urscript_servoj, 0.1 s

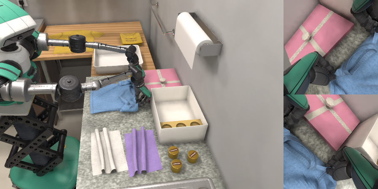R joints 91 6 -78 31 73 -75 14, 671 -98 26, -38 -7 -92, 91 17 -39, 0, tips 16 40 124, 22 51 126, 4 48 126, -12 47 122, -27 49 109. L joints 91 4 -80 30 75 -75 15, 668 85 25, -39 7 -92, -91 16 39, 0, tips 15 -37 125, 22 -49 125, 4 -47 125, -12 -47 122, -28 -49 109. Torso joints 232. Base. Camera 552 -1064 890, 11 76 -64, 99 -14 0
servoj([1.5828, 0.1095, -1.3679, 0.5434, 1.2817, -1.3169, 0.2499]) # right
rq_move(255) # right
set_thumb([0.016, 0.040, 0.124]) # right
set_index([0.022, 0.051, 0.126]) # right
set_middle([0.004, 0.048, 0.126]) # right
set_ring([-0.012, 0.047, 0.122]) # right
set_little([-0.027, 0.049, 0.109]) # right
servoj([1.5905, 0.0764, -1.3975, 0.5182, 1.3032, -1.3166, 0.2704]) # left
rq_move(255) # left
set_thumb([0.015, -0.037, 0.125]) # left
set_index([0.022, -0.049, 0.125]) # left
set_middle([0.004, -0.047, 0.125]) # left
set_ring([-0.012, -0.047, 0.122]) # left
set_little([-0.028, -0.049, 0.109]) # left
set_torso([0.232])
set_base([0.000, 0.000, 0.0000])

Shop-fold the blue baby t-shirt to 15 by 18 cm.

servoj([1.5574, 0.2789, -1.3989, 0.8585, 1.2315, -1.2318, 0.4194]) # right
set_thumb([0.016, 0.035, 0.123]) # right
set_index([0.021, 0.061, 0.126]) # right
set_middle([0.004, 0.059, 0.125]) # right
set_ring([-0.013, 0.060, 0.122]) # right
set_little([-0.028, 0.062, 0.110]) # right
servoj([1.5691, 0.2448, -1.4309, 0.8338, 1.2552, -1.2337, 0.4337]) # left
set_thumb([0.016, -0.042, 0.121]) # left
set_index([0.021, -0.056, 0.125]) # left
set_middle([0.004, -0.058, 0.125]) # left
set_ring([-0.013, -0.061, 0.122]) # left
set_little([-0.029, -0.062, 0.110]) # left
set_base([0.000, 0.000, -0.0001])
